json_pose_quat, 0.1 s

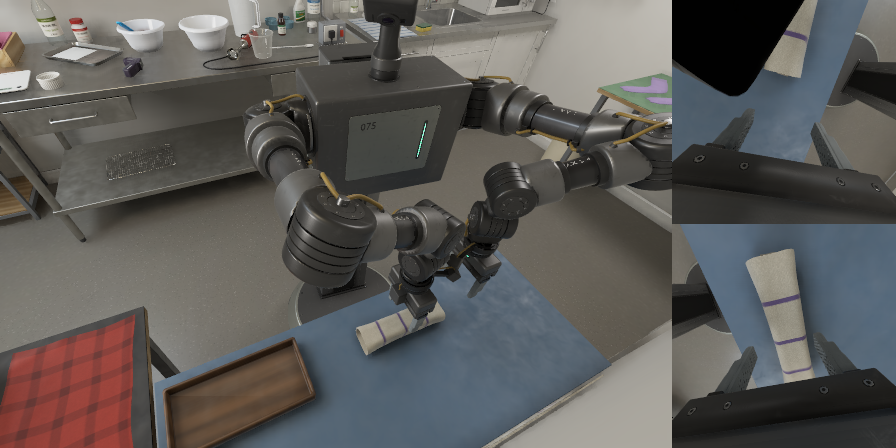R 397 -40 77, 0 0 -100, 99 10 0, 80. L 372 122 106, 0 0 -100, -99 -10 0, 80. Base. Camera 704 -333 772, -65 24 -73, 31 95 3
{"right": {"position": [0.397, -0.040, 0.077], "rotation": [0.000, 0.671, 0.742, 0.000], "gripper": 0.080}, "left": {"position": [0.372, 0.122, 0.106], "rotation": [0.001, -0.742, 0.671, 0.001], "gripper": 0.080}, "base": [0.000, 0.000, 0.000]}

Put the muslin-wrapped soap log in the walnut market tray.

{"right": {"position": [0.398, -0.040, 0.072], "rotation": [0.000, 0.669, 0.743, 0.000]}, "left": {"position": [0.371, 0.122, 0.106], "rotation": [0.001, -0.742, 0.671, 0.002]}}
